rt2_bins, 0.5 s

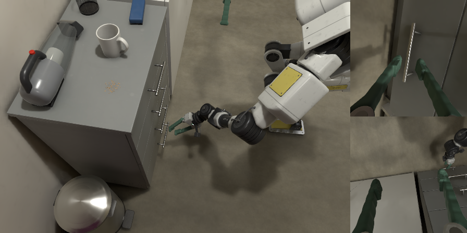R 524 18 773, -3 0 -100, 0 100 0, 124. L 699 346 211, 71 21 -68, 69 0 72, 32. Camera 567 977 1521, 9 -48 -87, -98 -17 -1

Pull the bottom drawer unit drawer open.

0 128 128 128 128 128 128 0 155 135 104 128 128 128 189
